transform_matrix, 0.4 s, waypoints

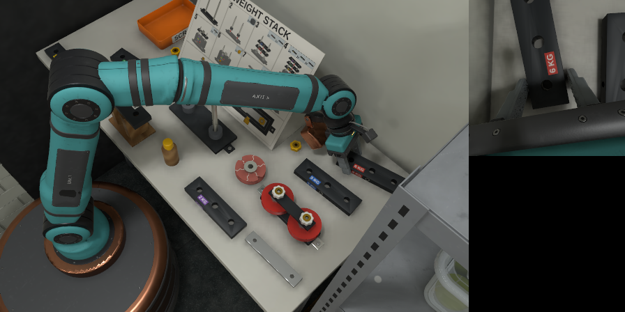R 465 -708 16, -5 -43 -90, -99 13 0, 59. Camera -195 -676 1001, 47 22 -85, 43 -91 0
matrix: -0.117 -0.992 -0.054 0.465 -0.893 0.129 -0.432 -0.708 0.435 -0.002 -0.900 0.016; gripper: 0.059

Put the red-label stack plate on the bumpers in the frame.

matrix: -0.125 -0.990 -0.058 0.467 -0.892 0.138 -0.430 -0.707 0.434 -0.001 -0.901 0.019; gripper: 0.036
